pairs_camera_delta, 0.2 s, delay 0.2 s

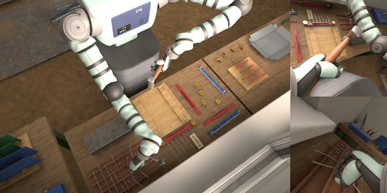R -36 344 916, 9 55 83, -85 47 -22, 0, tips 15 33 90, 16 43 92, 5 37 53. L 26 -151 953, -91 -1 41, -20 -86 -47, 0, tips 30 -55 85, 17 -36 54, 4 -34 54. Base. Camera 1001, 0 -43 -90

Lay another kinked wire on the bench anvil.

R: position x=-31 y=-40 z=-53 rotation rx=+0.0 ry=-3.0 rz=-6.6 thumb thumb_x=+2 thumb_y=+13 thumb_z=-8 index index_x=+3 index_y=-13 index_z=-9 middle middle_x=+0 middle_y=+1 middle_z=-2 | L: position x=+0 y=-1 z=+0 rotation rx=-0.5 ry=+0.2 rz=-0.1 thumb thumb_x=-1 thumb_y=-4 thumb_z=-2 index index_x=+1 index_y=-5 index_z=-7 middle middle_x=+0 middle_y=+0 middle_z=-1 | base forward=+0 left=+0 turn_left=+0.0
